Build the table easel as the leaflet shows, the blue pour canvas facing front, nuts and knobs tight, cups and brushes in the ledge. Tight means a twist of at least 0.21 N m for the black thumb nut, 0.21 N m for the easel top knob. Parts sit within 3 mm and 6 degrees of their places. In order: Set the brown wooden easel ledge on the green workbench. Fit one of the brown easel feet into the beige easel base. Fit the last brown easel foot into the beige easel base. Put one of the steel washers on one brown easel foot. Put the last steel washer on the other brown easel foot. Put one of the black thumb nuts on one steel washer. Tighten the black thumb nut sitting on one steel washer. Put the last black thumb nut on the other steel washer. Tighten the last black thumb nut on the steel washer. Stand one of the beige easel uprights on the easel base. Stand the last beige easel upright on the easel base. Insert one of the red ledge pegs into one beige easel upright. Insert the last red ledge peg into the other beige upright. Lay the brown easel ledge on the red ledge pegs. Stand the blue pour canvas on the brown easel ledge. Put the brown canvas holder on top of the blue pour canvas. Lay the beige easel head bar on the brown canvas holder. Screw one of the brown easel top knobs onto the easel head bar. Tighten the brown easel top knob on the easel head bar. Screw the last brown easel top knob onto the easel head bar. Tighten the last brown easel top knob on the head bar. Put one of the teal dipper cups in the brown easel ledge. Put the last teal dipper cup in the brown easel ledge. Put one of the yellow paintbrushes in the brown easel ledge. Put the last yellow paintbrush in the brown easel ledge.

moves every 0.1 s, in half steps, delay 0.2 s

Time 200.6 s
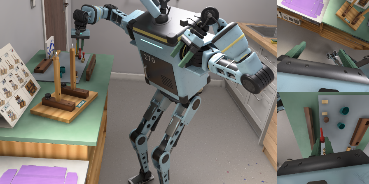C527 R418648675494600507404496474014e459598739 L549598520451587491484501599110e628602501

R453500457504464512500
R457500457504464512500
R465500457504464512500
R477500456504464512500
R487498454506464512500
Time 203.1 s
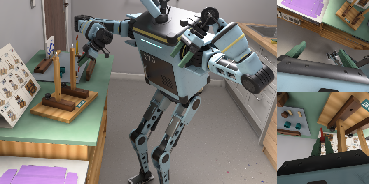C527 R432647610436577498532523408014e423605676 L549598520451587491484501599110e628602501

R537498449522472512500e522440406
R537496449526476513500e530434399
R537496449526476515500e542430399
R537498447526476513500e552432403
R535496449526476513500e562434409
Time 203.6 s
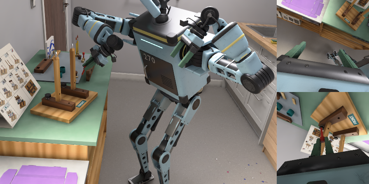C527 R442646597427569495549546426014e428588651 L549598520451587491484501599110e628602501

R535498449526476513500e570440413
R529498449524476513500e572444424
R523502452526478513500e573458430
R515508454526478515500e559478441
R509512454526476515500
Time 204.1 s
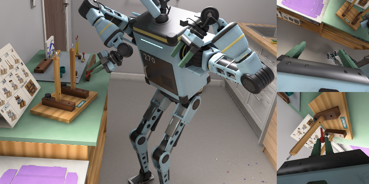C527 R452646583419559493554569452014e445571628 L549598520451587491484501599110e628602501

R501516456528480513500
R493518458530484515500
R485522458530484515500
R481526460532484515500
R473530465532484515500e515534470
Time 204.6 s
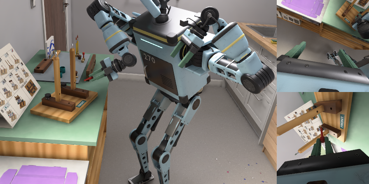C527 R454649571413548492549585483014e457571614 L549598520451587491484501599110e628602501

R467532465530484515500e509540474
R463534465530484515500e500552478
R461534463532484517500e496554480
R461536465532484517500e496558484
R463536465532484515500e498554486
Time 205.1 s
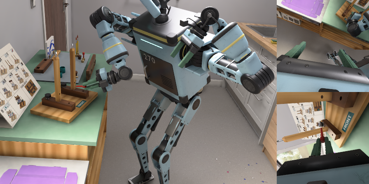C527 R447657561408537491536592515014e461581606 L549598520451587491484501599110e627602501

R463534467530486515500e494560490
R461530469528486515500e494552494
R464520485518490510500
R472508501
R482502504
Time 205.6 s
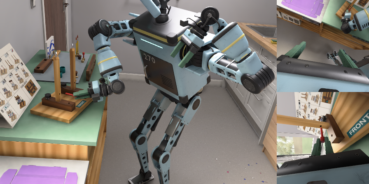C527 R436667551404525488517588545014e460596603 L549598520451587491484501599110e628602501

R494500502
hold
hold
R496500502
R492500506500498498500
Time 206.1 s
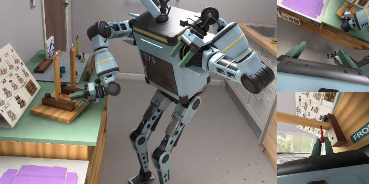C527 R433668551404524487515587548014e459596603 L549598520451587491484501599110e628602501

R494498504500496498500
hold
hold
R500502500
hold
hold
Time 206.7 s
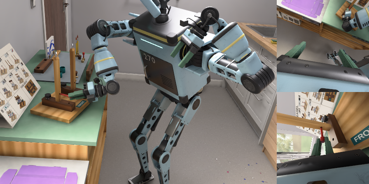C527 R431667552404525485515587548014e458595604 L549598520451587491484501599110e628602501

hold
hold
R500502500
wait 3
R496498502500500500507
R494498502
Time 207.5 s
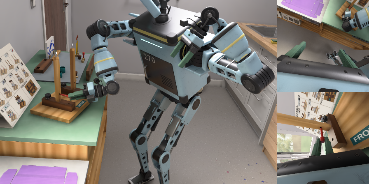C527 R431668552404525485515586548014e458595604 L549598520451587491484501599110e628602501

R492498502
R490500504
R484500506
R480498506
R480498504
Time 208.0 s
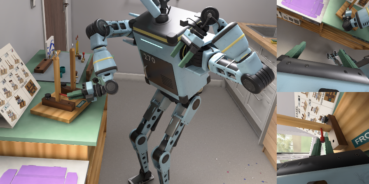C527 R429668552404525485515586548015e457595605 L549598520451587491484501599110e628602501

R484500504
hold
hold
R500498500
hold
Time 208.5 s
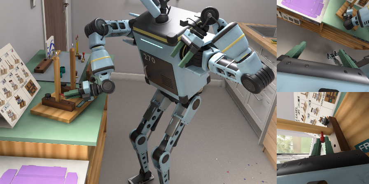C527 R426667553404525485515586548015e455594607 L549598520451587491484501599110e628602501

hold
R500500500
R496500500
R492500502
R486500504
R482500506
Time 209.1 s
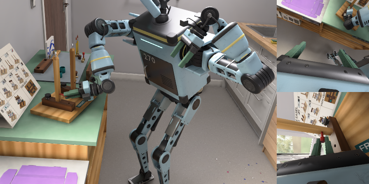C527 R425667553404525485515587548015e455594607 L549598520451587491484501599110e628602501

R482500506
R486500506
R488500504
R488500504
hold
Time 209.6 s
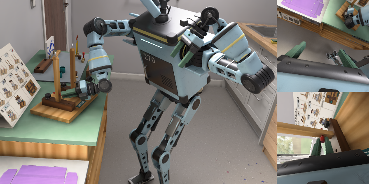C527 R421667555404525485515587548015e453593608 L549598520451587491484501599110e628602501

hold
R500500500
hold
hold
R500500500498500500513
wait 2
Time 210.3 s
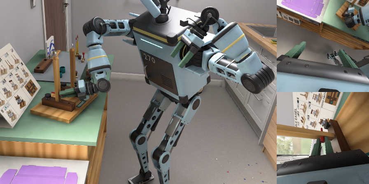C527 R420667555404525485515587548015e452593609 L549598520451587491484501599110e628602501

R500500500
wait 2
R512496502
R526490503
R534478505496500498500
R530464507488502494503
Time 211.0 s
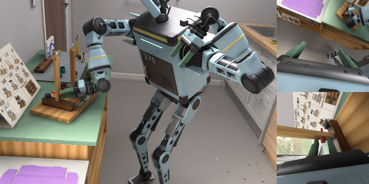C527 R420667555404525485515587547028e452593609 L549598520451587491484501599110e628602501

R518442512478504490500
R506424512470506489500
R500414512466506487500e471438557
R500412512464506485500e471446561
R498412512464506487500
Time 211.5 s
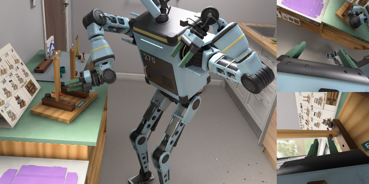C527 R426655558406529483522592533031e451582614 L549598520451587491484501599110e628602501

R498414512464506487500
R500412512464506487500
R500412512464506485500
R500412512466506485500
R498416514466506487500
